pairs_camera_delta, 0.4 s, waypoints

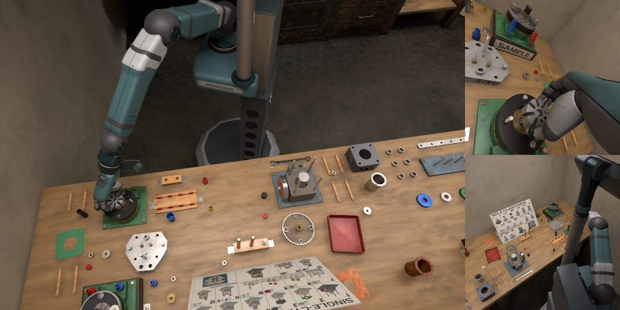R -402 155 960, 0 51 86, -54 72 -43, 47, tips 15 15 124, 21 77 125, 4 77 125. Base. Camera 1014, -1 -49 -87

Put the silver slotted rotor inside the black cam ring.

position x=+0 y=+5 z=+9 rotation rx=+0.1 ry=-0.1 rz=+0.1 grip=-15 thumb thumb_x=+1 thumb_y=+20 thumb_z=-4 index index_x=-1 index_y=-13 index_z=-2 middle middle_x=+0 middle_y=-8 middle_z=-2 | base forward=+0 left=+0 turn_left=+0.0
